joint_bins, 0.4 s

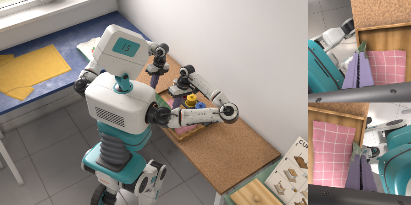R joints 122 70 -92 137 -46 97 11, 211 -220 140, -25 14 -96, -85 45 29, 2. L joints 116 3 -95 89 -50 96 -33, 314 -27 140, -24 14 -96, 85 -45 -28, 2. Torso joints 216. Base. Camera -948 -762 1512, 61 35 -71, 48 -88 -3

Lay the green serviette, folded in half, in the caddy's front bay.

110 136 117 133 78 122 115 5 118 122 115 124 101 103 123 5 128 128 128 128
